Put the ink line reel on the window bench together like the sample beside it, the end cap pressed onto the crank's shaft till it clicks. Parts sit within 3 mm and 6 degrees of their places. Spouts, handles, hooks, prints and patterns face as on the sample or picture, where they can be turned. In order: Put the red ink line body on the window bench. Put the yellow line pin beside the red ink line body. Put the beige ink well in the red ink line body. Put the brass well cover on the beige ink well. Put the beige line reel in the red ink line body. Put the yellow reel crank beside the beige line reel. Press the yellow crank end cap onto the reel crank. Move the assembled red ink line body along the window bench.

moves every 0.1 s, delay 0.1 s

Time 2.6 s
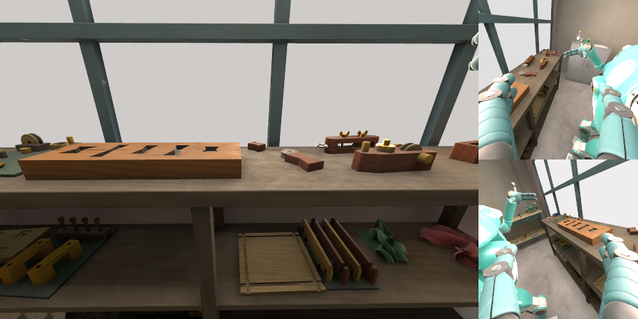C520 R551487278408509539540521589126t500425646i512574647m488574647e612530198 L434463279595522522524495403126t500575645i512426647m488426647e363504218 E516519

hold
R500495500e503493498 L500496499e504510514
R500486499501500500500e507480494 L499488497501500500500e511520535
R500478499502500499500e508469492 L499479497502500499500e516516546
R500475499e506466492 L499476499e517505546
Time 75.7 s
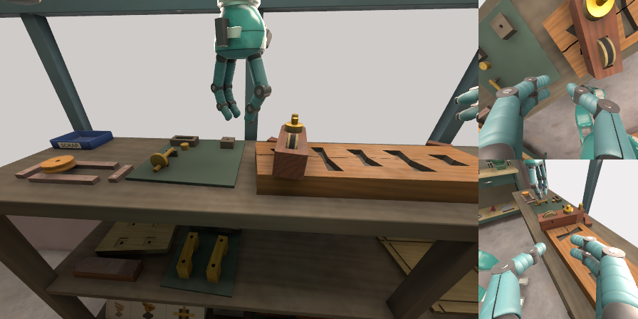C529 R574513302424543548553500585037t500472645i512526646m488526646e589523215 L497520330501600503568502426025t500521646i512479646m488479647e420469323 E533528

L469502506500517501500
L469502506500517500500
L470502507500517500500
L470502507500518501500
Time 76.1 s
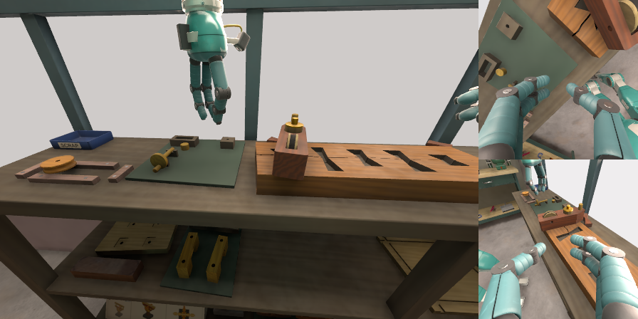C529 R574513302424543548553500585037t500472645i512526646m488526646e589523215 L485521332501600502549501413025t500521646i512479646m488479647e410467320 E533528

L470502507500518501500
L469502507500517501500
L469502507500517500500
L470502507499517500500
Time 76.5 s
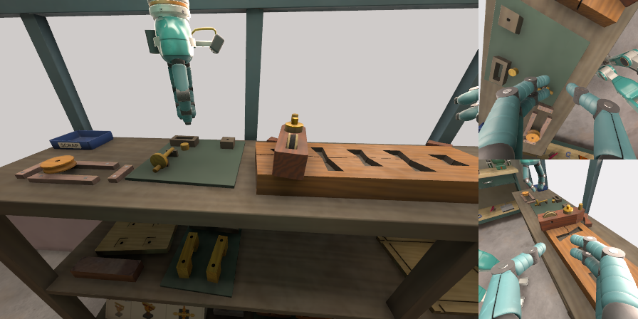C529 R574513302424543548553500585037t500472645i512526646m488526646e589523215 L469522336500600501522501402025t500521646i512479646m488479647e396462312 E533528

L470503507499517501500
L470507507500517501500
L472511507500516501500
L479517505500512500500
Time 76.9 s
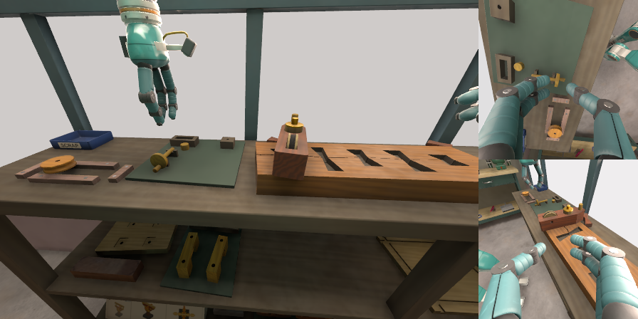C529 R574513302424543548553500585037t500472645i512526646m488526646e589523215 L456524339500600500496500400025t500521646i512479646m488479647e388457306 E533528

L488522503500507500500
L495522501
L499517500500501500500
L500509500
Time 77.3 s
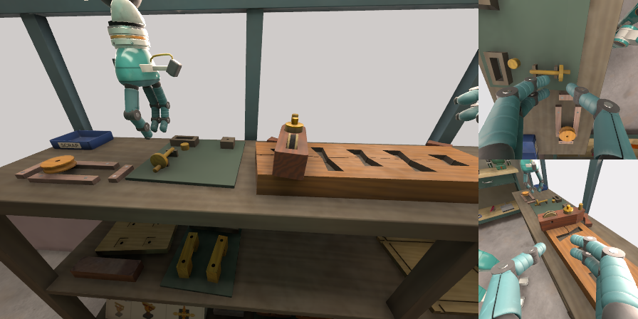C529 R574513302424543548553500585037t500472645i512526646m488526646e589523215 L452532340500600500487500401025t500521646i512479646m488479647e387458305 E533528

hold
hold
hold
L500505498
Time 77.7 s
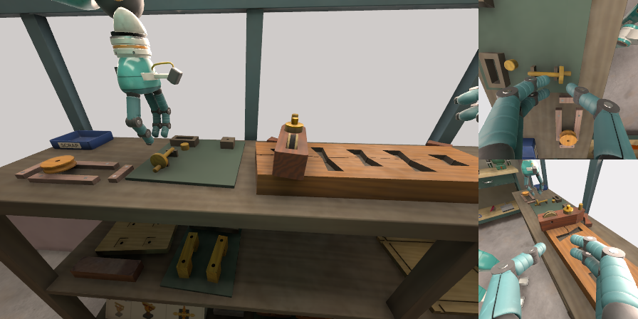C529 R574513302424543548553500585037t500472645i512526646m488526646e589523215 L452534340500600500486500401025t500521646i512479646m488479647e387459305 E533528

L500510496
L500514496
L499515497
L499516498
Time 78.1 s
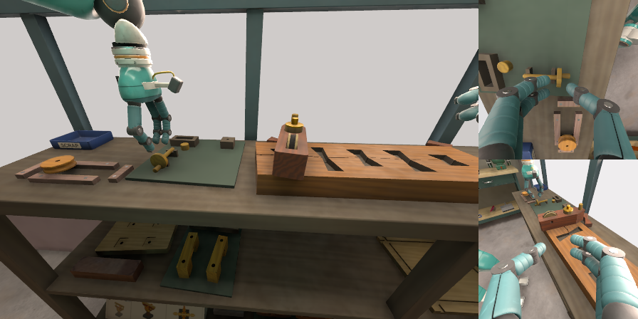C529 R574513302424543548553500585037t500472645i512526646m488526646e589523215 L451540338500600500486500401025t500521646i512479646m488479647e387461305 E533528

L500514499
L500512500e502503502
L500510500e502501502
hold
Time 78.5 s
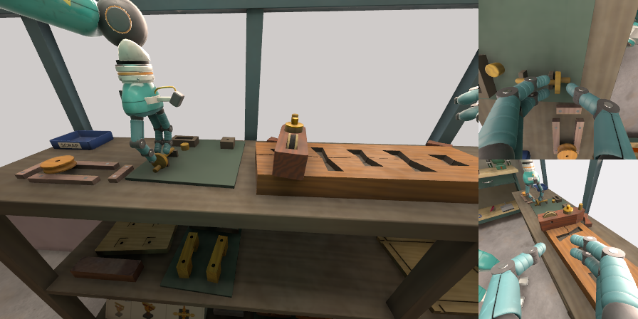C529 R574513302424543548553500585037t500472645i512526646m488526646e589523215 L451545338500600500486500401025t500521646i512479646m488479647e387463306 E533528

L500502500
L500499501501501500500
L500500500t500495500i500504500m500504500
Lt500494500i500505500m500505500
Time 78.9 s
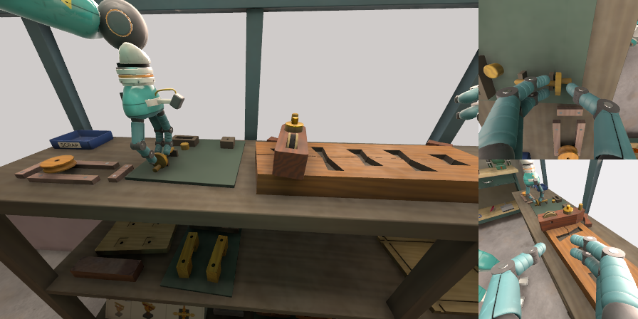C529 R574513302424543548553500585037t500472645i512526646m488526646e589523215 L451545338500600501485501401023t500520646i512480646m488480647e388463306 E533528

Lt500494500m500505500
Lt500494500i500505500m500505500
Lt500494500i500505500m500505500
Lt500494500i500505500m500505500
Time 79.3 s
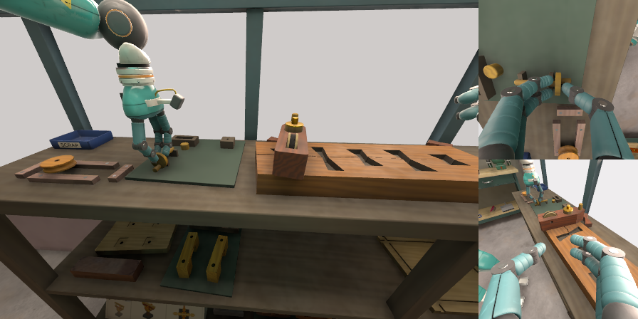C529 R574513302424543548553500585037t500472645i512526646m488526646e589523215 L451546338500600500485500401009t500512646i512486647m488486647e388463306 E533528

Lt500494500i500505500m500505500
Lt500498499i500501499m500501499
Lt500494497i500504498m500505498
Lt500489494i500508496m500508496
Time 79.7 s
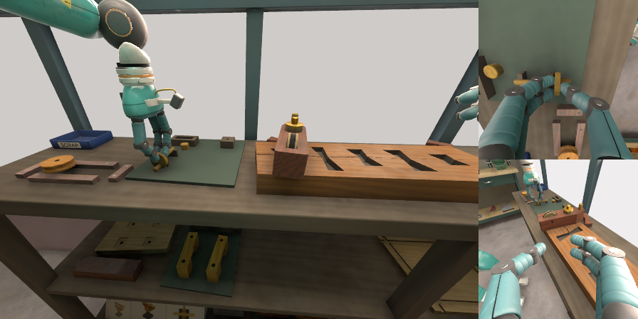C529 R574513302424543548553500585037t500472645i512526646m488526646e589523215 L451545338500600500485500401006t500510646i512487647m488488647e388463306 E533528

Lt500487493i500510496m500511496
hold
hold
L500492500
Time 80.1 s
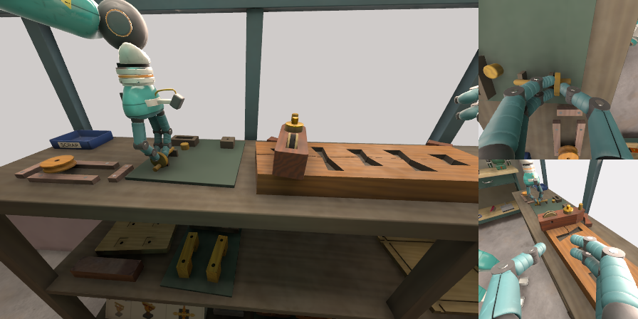C529 R574513302424543548553500585037t500472645i512526646m488526646e589523215 L451545338500600500485500401004t500509645i512488646m488488647e388463306 E533528

L500483500m500510496
L500474500
L500469499
L500467500
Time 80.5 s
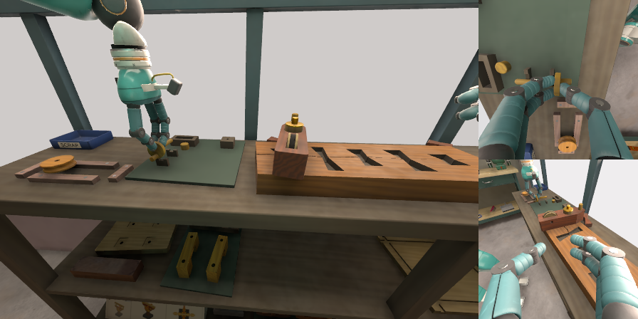C529 R574513302424543548553500585037t500472645i512526646m488526646e589523215 L451537338500600501485501401004t500509645i512488646m488488647e387460305 E533528

L501467500
L502467500500499500500
L505468499500498499500
L515476496501494497500
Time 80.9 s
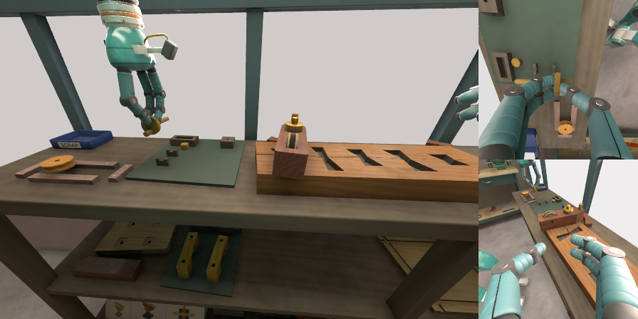C529 R574513302424543548553500585037t500472645i512526646m488526646e589523215 L453521338501600501487501401004t500509645i512488646m488488647e386453303 E533528

L526485492502489496500
L535493490504486494500
L540497490504485493500
L541499489504485493500
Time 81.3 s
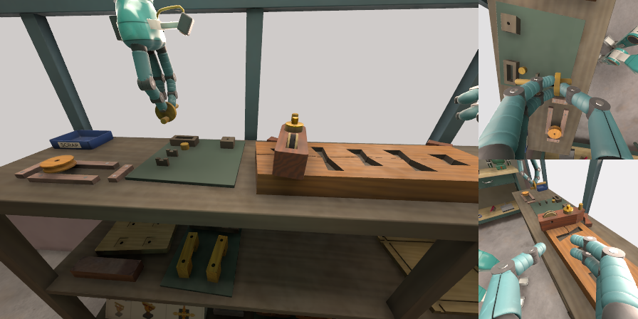C529 R574513302424543548553500585037t500472645i512526646m488526646e589523215 L467516334508599507507506400004t500509645i512488646m488488647e390457307 E533528

L541498489504484493500e520511517
L541498489504484492500
L541499489505484492500
L541500488504484492500
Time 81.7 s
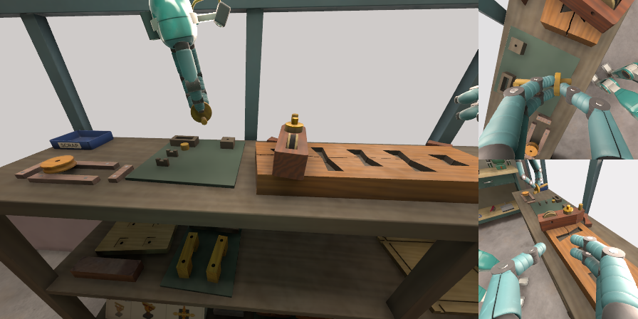C529 R574513302424543548553500585037t500472645i512526646m488526646e589523215 L483516330515598515528511404004t500509645i512488646m488488647e397461313 E533528

L542499488504484492500
L542499488504484493500
L541499489504483493500
L541499489505483492500
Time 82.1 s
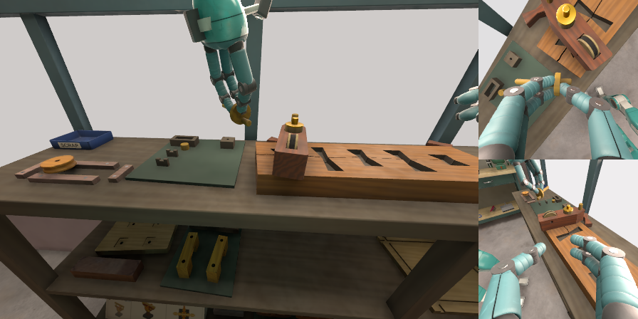C529 R574513302424543548553500585037t500472645i512526646m488526646e589523215 L504515324521594528554512417004t500509645i512488646m488488647e418469323 E533528

L541499489505484492500
L542499488504484493500
L542499489504484493500
L542499489504484492500
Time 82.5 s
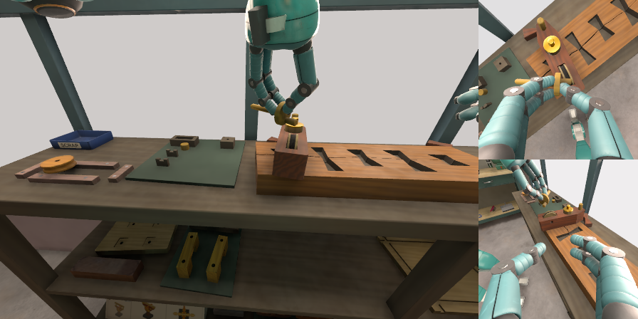C529 R574513302424543548553500585037t500472645i512526646m488526646e589523215 L522515320523589540574511433004t500509645i512488646m488488647e440475326 E533528

L541499488504484492500t500489495i500510496m500511495e552502495
L541499488504484493500e552492493
L541501488505484493500e551485490
L539508489504485493500e547489487
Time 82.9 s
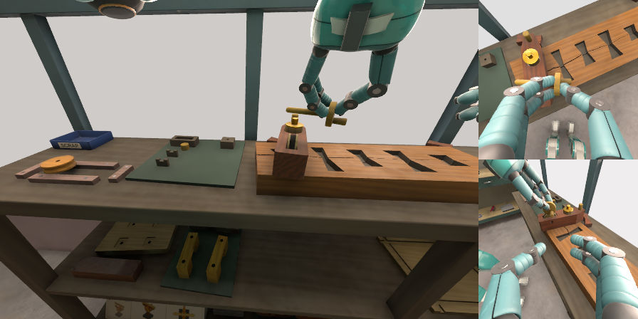C529 R574513302424543548553500585037t500472645i512526646m488526646e589523215 L540514315521583551589506454004t500509645i512488646m488489646e463472323 E533528

L535513491504486493500e541494485
L523520494503490495500e528498488
L510524497501495497500e514505494
L502525500500498499500
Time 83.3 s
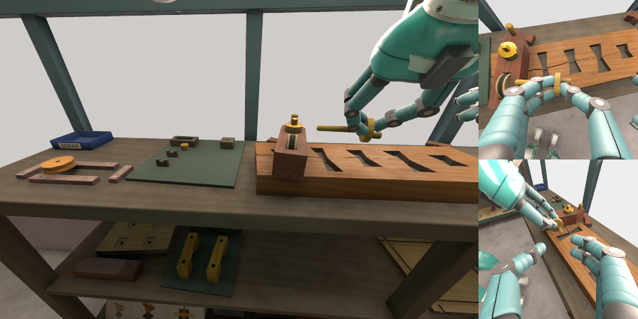C529 R574513302424543548553500585037t500472645i512526646m488526646e589523215 L551522312519579558595501468004t500509645i512488646m488489646e476472318 E533528

L497525501
L497519501
L497516501
L498510500
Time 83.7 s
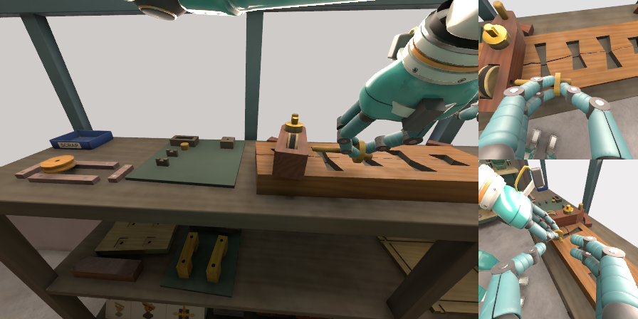C529 R574513302424543548553500585037t500472645i512526646m488526646e589523215 L550531313519579558595501469004t500509645i512488646m488489646e475477318 E533528

hold
L500500500
hold
L500500500500499500500
L499500501501498503500
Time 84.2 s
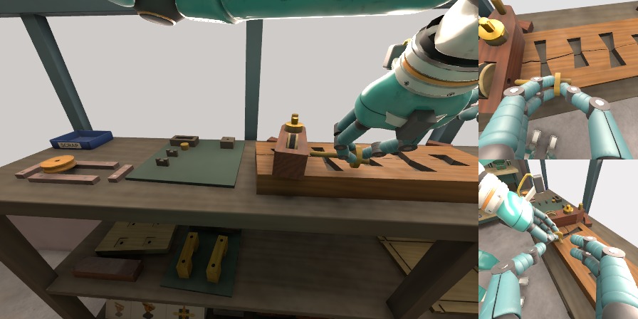C529 R574513302424543548553500585037t500472645i512526646m488526646e589523215 L550532313518579558595501469004t500509645i512488646m488489646e475477318 E533528

L499499502502498506500
L498499501502499505500
L497499501
L496500501
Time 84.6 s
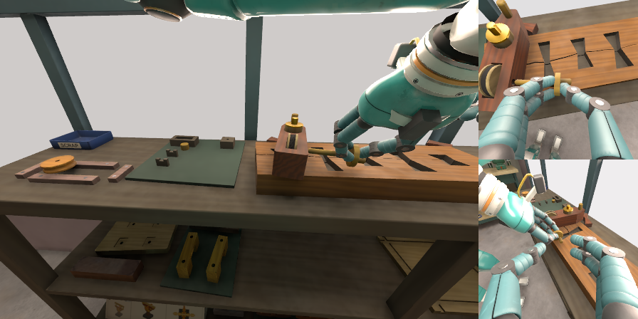C529 R574513302424543548553500585037t500472645i512526646m488526646e589523215 L548532313513579561595507471004t500509645i512488646m488489646e477476317 E533528

L496500501
L495500502
L494500502
L493500502
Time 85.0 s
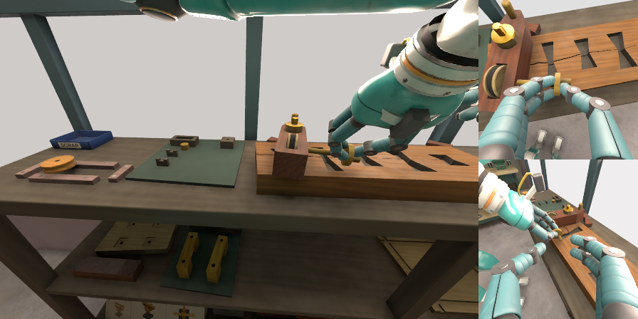C529 R574513302424543548553500585037t500472645i512526646m488526646e589523215 L546532314513579561595507471004t500509645i512488646m488489646e475476318 E533528

L491500503
L490500503
L490500503
L491500503
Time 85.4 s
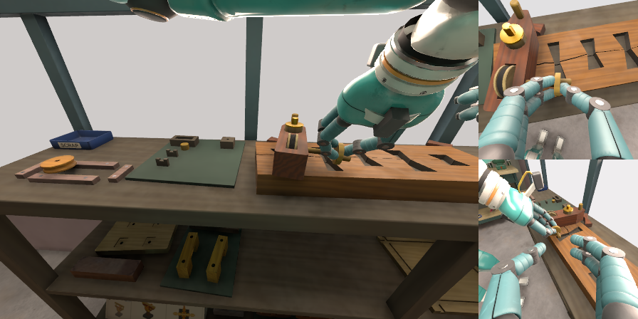C529 R574513302424543548553500585037t500472645i512526646m488526646e589523215 L542532315513579561595507471004t500509645i512488646m488489646e472476320 E533528

L493500502
L496500502
L497500501
hold
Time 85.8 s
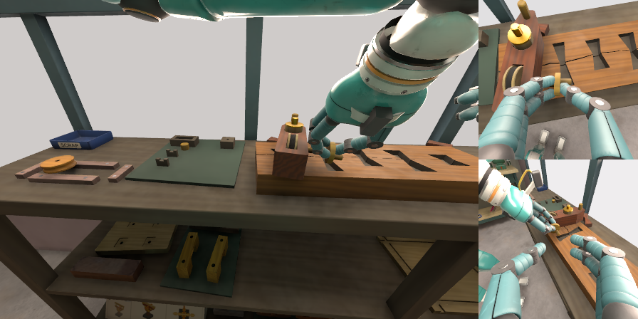C529 R574513302424543548553500585037t500472645i512526646m488526646e589523215 L540532316513579560595507471004t500509645i512488646m488489646e469476320 E533528

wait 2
Lt500494498i500505498m500505498
Lt500501500i500501500m500501500
Lt500501500i500498500m500499500
Lt500502500i500497500m500497500
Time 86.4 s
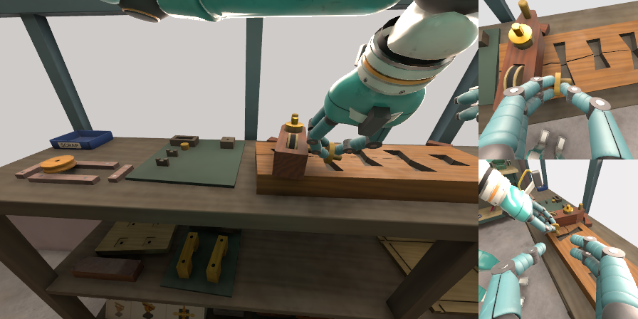C529 R574513302424543548553500585037t500472645i512526646m488526646e589523215 L540532316513579560595507471007t500511646i512487646m488488647e469476321 E533528

Lt500503500i500496500m500496500
hold
Lt500504500i500500499m500499500
Li500501500
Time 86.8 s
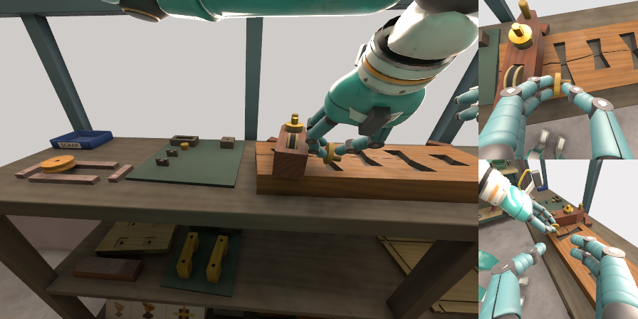C529 R574513302424543548553500585037t500472645i512526646m488526646e589523215 L540532316513579560595507471013t500514646i512484646m488484647e469476321 E533528

hold
Lt500501500
Lt500501500
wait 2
R498501502500500497500 L500492501
R496502503501500494500 L500483501i500499500
